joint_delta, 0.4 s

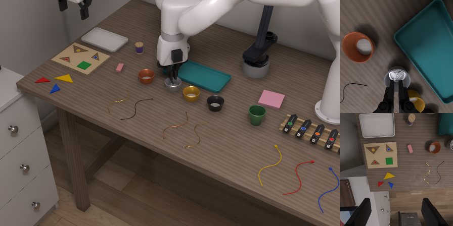R joints -69 -24 37 127 15 73 140, 402 -499 278, 0 0 -100, 0 100 0, 89. L joints 53 30 18 105 -12 46 -48, 265 -195 70, 0 0 -100, -82 58 -1, 8. Camera 1395 598 1110, -61 -43 -67, -58 82 0

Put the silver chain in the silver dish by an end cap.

L484433523460530608480540
